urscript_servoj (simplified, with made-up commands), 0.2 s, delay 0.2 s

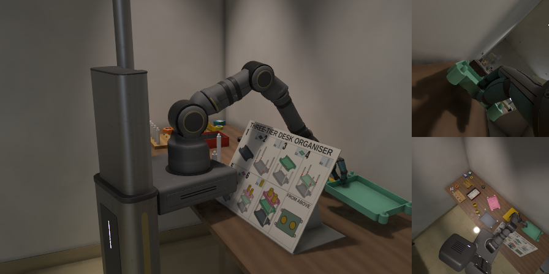R joints 14 57 7 88 98 -75 -37, 485 -255 85, -7 -49 -87, -12 -86 50, 0, tips 13 33 104, 17 46 105, 4 46 106. Torso joints 572. Base. Camera -595 -1011 580, 56 79 -26, 81 -58 -2
servoj([0.2511, 0.9962, 0.1220, 1.5294, 1.7185, -1.3064, -0.6529])
rq_move(254)
set_thumb([0.013, 0.033, 0.104])
set_index([0.017, 0.046, 0.105])
set_middle([0.004, 0.046, 0.106])
set_torso([0.572])
set_base([0.000, 0.000, 0.0000])

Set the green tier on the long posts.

servoj([0.1590, 1.0537, 0.0588, 1.4937, 1.6635, -1.4611, -0.6028])
rq_move(255)
set_thumb([0.014, 0.043, 0.101])
set_index([0.017, 0.039, 0.102])
set_middle([0.003, 0.042, 0.104])
set_base([0.000, 0.000, 0.0001])
